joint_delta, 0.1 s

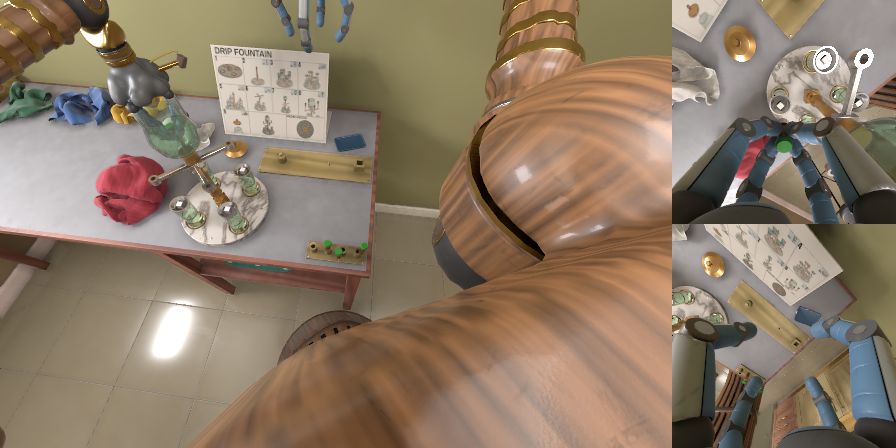R joints 55 107 -85 83 -74 97 -15, 740 -400 1267, 0 0 -100, -70 -71 0, 108, tips 0 -64 178, 64 0 179, 0 64 178, -64 0 179. L joints 18 94 -90 70 -83 93 -79, 795 33 1118, -6 -1 -100, -65 -75 4, 12, tips 0 15 178, 16 0 178, 0 -16 178, -15 0 178. Torso joints 384. Base. Camera 93 -38 1608, 39 -26 -89, -55 -83 0

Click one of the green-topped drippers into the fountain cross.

R500500500500500500500501t500500500i500500500m500500500r500500500 L501496497502497496501488t501473481i459498467m499541467r538502470 B500500500
